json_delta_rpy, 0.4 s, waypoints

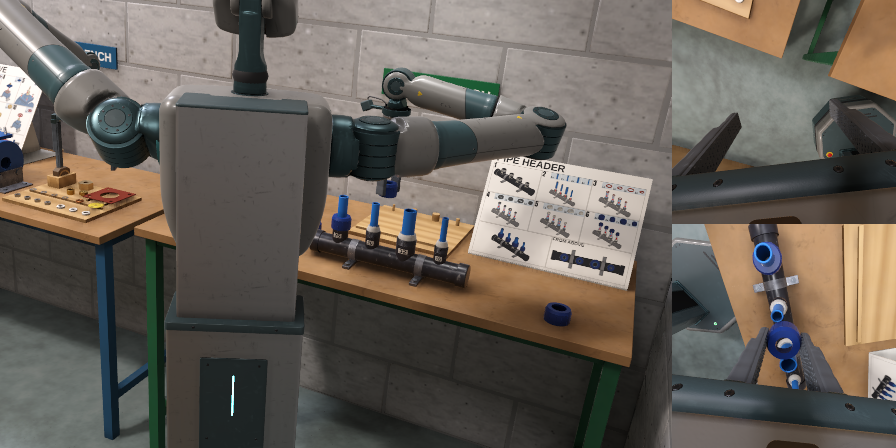R 389 -334 215, 0 -1 -100, 67 -74 1, 44. L 569 448 179, 0 0 -100, 0 -100 0, 128. Base. Camera -1213 -61 717, 93 -9 -35, -6 -99 8

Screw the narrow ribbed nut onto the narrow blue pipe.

{"right": {"position": {"x": 6.6, "y": 25.0, "z": -15.0}, "rotation": {"roll": 0.4, "pitch": 0.1, "yaw": 13.3}, "grip": 0.27}, "left": {"position": {"x": -0.4, "y": -0.5, "z": 0.5}, "rotation": {"roll": -0.1, "pitch": -0.1, "yaw": 0.0}}, "base": {"forward": -0.1, "left": -0.5, "turn_left": 0.0}}
